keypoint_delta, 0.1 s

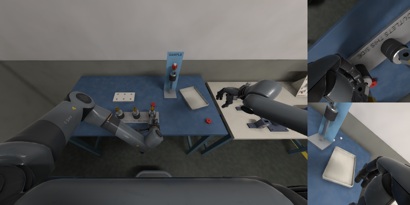R 400 474 376, -1 100 0, 0 0 100, 43, tips 16 17 123, 26 77 124, 6 76 124, -13 40 67. L -11 606 368, 2 -1 100, -1 -100 -1, 19, tips 17 -29 123, 25 -66 124, 6 -63 123, -13 -42 57. Base. Head 0 52. Camera 696, 0 79 62, 100 0 0

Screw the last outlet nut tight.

R500500500500500496500500505t500499500i500500500r500500499 L502500500507517501485483500t501488497i499508498m500504498r500500500 B500500500
